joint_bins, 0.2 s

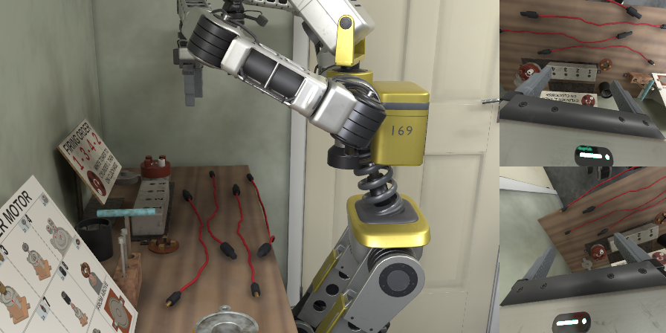R joints -4 128 27 106 -47 97 -150, 334 -324 1168, 0 0 -100, 0 100 0, 110. L joints 118 4 -88 76 -64 100 -104, 401 -47 1132, 0 0 -100, 0 100 0, 110. Torso joints 387. Base. Camera 178 1226 1351, 7 -95 -29, -100 -7 0

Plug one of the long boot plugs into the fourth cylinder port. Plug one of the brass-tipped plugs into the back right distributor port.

128 129 129 126 129 129 127 255 129 127 129 126 129 129 127 255 116 128 128 128
